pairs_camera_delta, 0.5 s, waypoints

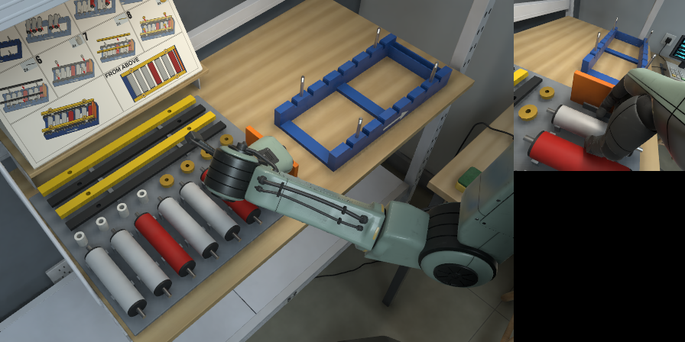R -12 7 1005, -22 37 90, 73 -55 41, 22, tips 19 27 149, 20 85 150, 8 52 90, -13 48 80. Base. Camera 855, -1 -61 -80

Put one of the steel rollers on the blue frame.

position x=+0 y=+10 z=+15 rotation rx=+0.0 ry=-0.1 rz=+0.1 grip=+1 thumb thumb_x=+0 thumb_y=-1 thumb_z=+0 index index_x=-1 index_y=+0 index_z=+0 middle middle_x=+0 middle_y=+0 middle_z=+0 ring ring_x=+0 ring_y=+0 ring_z=+1 | base forward=+0 left=+0 turn_left=+0.0
